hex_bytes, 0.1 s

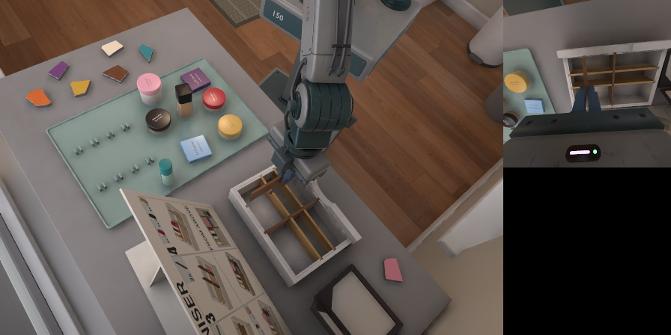R 154 613 306, 0 100 -1, 56 -1 -83, 4. Camera 721, 13 88 46, 99 -14 0

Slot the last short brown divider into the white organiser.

7E87FC82A800800800FF2
